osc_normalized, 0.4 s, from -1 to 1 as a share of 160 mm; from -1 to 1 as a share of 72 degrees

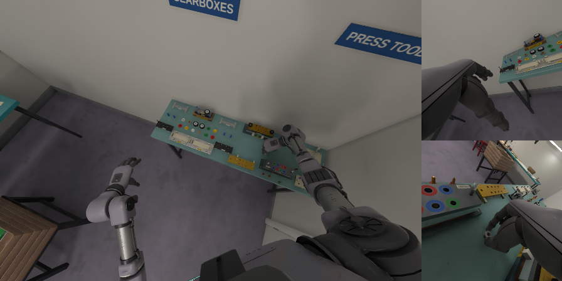R 345 -458 15, 1 0 -100, 20 98 1, 4, tips 14 33 124, 22 60 126, 5 45 63, -12 43 56, -28 40 51. L 436 276 231, 21 -9 -97, -94 24 -23, 96, tips 15 12 123, 26 -105 124, 5 -106 125, -16 -106 122, -40 -102 103. Base. Camera 212 -19 933, 34 -13 -93, -35 -94 0

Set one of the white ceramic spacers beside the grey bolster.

[0.000, 0.000, 0.000, 0.000, 0.000, 0.000, 0.89, -0.010, -0.044, 0.010, 0.004, 0.051, 0.011, 0.000, 0.000, 0.000, 0.000, 0.000, 0.000, 0.000, 0.000, 0.000, 0.000, 0.000, 0.000, 0.000, 0.000, 0.000, -1.00, 0.000, 0.000, 0.000, 0.000, 0.000, 0.000, 0.000, 0.000, 0.000, 0.000, 0.000, 0.000, 0.000, 0.000, 0.000, 0.000, 0.000, 0.000]
